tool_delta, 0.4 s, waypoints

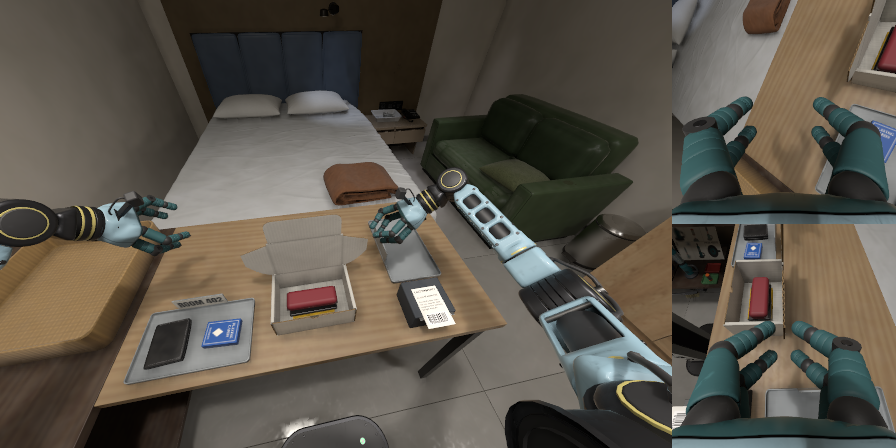R 122 462 430, -75 65 -12, -16 0 99, 16, tips 19 -16 131, 19 16 131, -19 15 131, -19 -16 131. L -382 372 369, 33 68 65, 52 44 -73, 62, tips 19 38 132, 19 -40 132, -19 -41 132, -19 41 132. Base. Camera 1458, 0 71 71, 100 0 0

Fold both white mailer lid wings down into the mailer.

R500500500500499500501t500500500i500500500m500500500r500500500 L510545540464515499464t500480500i500519500m500519500r500481500 B500500500
